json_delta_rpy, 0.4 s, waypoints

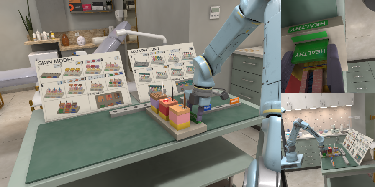R 476 -139 59, 0 13 -99, -100 -7 0, 49. Camera -77 265 409, 89 -30 -34, -34 -94 -7

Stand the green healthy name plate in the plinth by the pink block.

{"arm": {"position": {"x": 0.0, "y": 0.0, "z": -8.0}, "rotation": {"roll": 0.0, "pitch": -0.1, "yaw": 0.0}, "grip": 0.56}}
